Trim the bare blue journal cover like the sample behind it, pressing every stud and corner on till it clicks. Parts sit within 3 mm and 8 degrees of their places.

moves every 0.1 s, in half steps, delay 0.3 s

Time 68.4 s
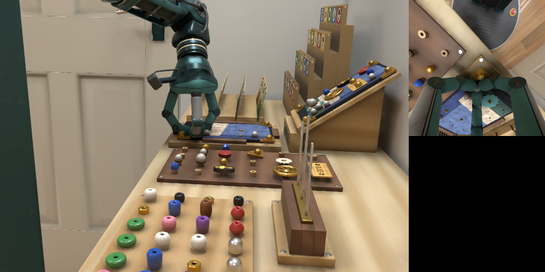C516 R496561465501600500481500598008t500489635i511506635m489506635e452475439

R500496500t500505497i493496496m507496496
R500494500t500499500i500500499m500500499
R500494500500500500500t500498499i501501499m499501499
R500488500t500497500i502501500m498501500
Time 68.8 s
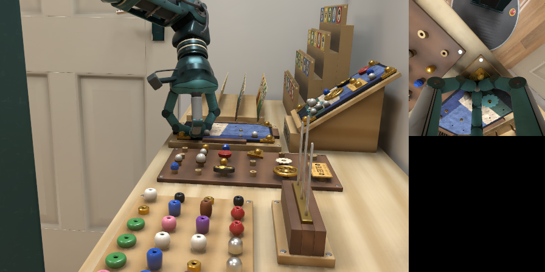C516 R496561465500600501481499598008t500489635i511506636m489506636e452475439

R503480497t500500499i499500500m500500501
R517472491500498500500t500497500i503501501m498501501
R532468481500494500500t500491501i508504501m493504501
R543466458500490500500m492504500
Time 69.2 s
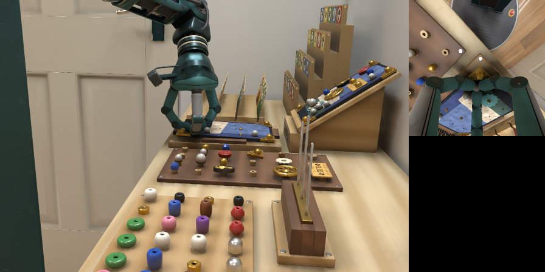C516 R496559465500600501481499598011t500487635i512507635m488507635e451475439

R547468434500488500500t500494501
R542476418499486499500m497502500
R536484410499488499500t500499500
R529494406499488499500
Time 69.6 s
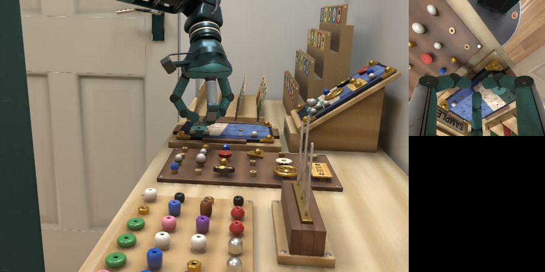C516 R504552458499600501476499597026t500479636i518511636m482510636e448475439

R525500405499488499500
R518508403499488499500
R512514406499488499500
R502520419497488497500
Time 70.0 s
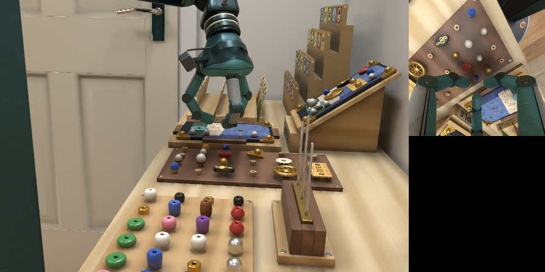C516 R511549439499600501467499594029t500477636i519511636m480511636e443474444

R493522438497490497500
R488522458499494499500
R488518475
R490512488
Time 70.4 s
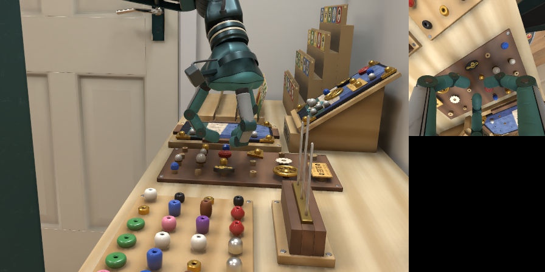C516 R512553421500600501459499591029t500477636i519511636m480511636e444474451

R494508494
R497504497499498501500
hold
R500500500500500500500
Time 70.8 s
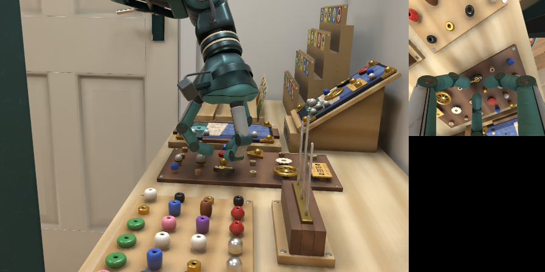C516 R510556416500600501458499591029t500477636i519511636m480511636e445474453

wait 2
R500512500500498500500
R499524501
R500526500499498499500
R501522501
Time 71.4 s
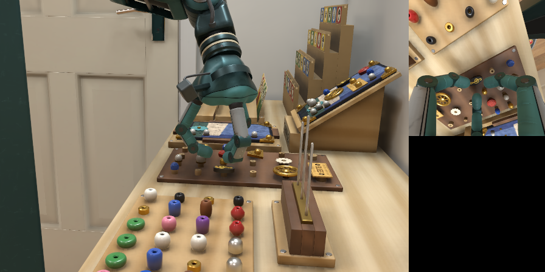C516 R510556415500600500457499590029t500477636i519511636m480511636e445474453

R500514500
R501508499
hold
R500502500
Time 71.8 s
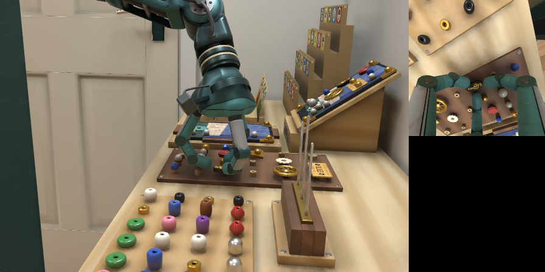C516 R510561416500600500456500590029t500477636i519511636m480511636e446475452

hold
Rt500505500i496498500m504498500
hold
Rt500505500i496498500m504498500
Rt500504500i496498500m504498500
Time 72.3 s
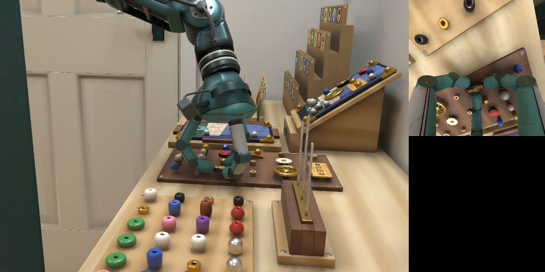C516 R510562415500600500456500590029t500478636i519511636m480511636e447475452

Rt500499500i499500500m501500500
Rt500500499i497498498m502499499
Rm502499498
Ri498499498
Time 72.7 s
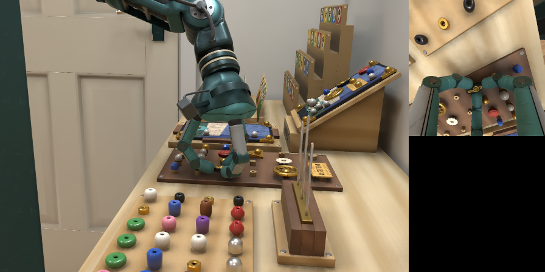C516 R510562415500600500456500590020t500483637i516509637m484509637e447475452

Rt500501499
hold
hold
R500494500
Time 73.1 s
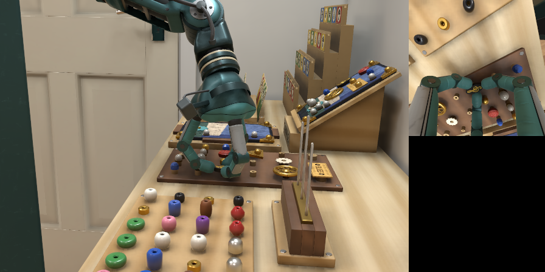C516 R510562415500600500456500590020t500482636i516509636m484509636e447475452

R500488500m501499499
R500486500
R500484503
R502480521m501499499
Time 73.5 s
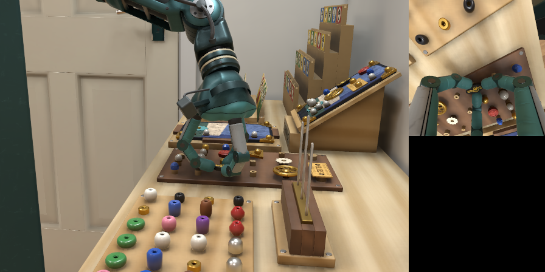C516 R510562415500600500456500590020t500482636i516509636m484509636e447475452

R504478545m501499499
R507482571m501499499
R511486587500502500500m501499499
R511492593m501499499
